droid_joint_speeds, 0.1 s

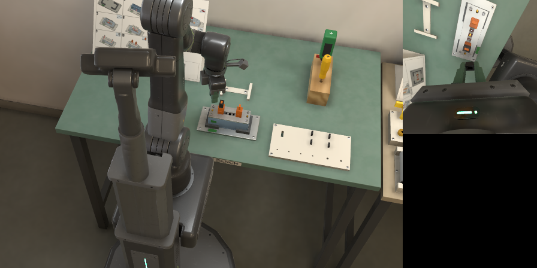R joints 6 14 120 1 45 62, 334 -90 156, 1 1 -100, -92 -38 -1, 19. Torso joints 509. Base. Camera -758 -253 1432, 59 11 -80, 20 -98 2

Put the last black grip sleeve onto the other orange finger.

[0.74, 0.30, -0.38, 0.02, 0.11, 0.12, 1.00, 0.000, 0.000, 0.000, 0.00]
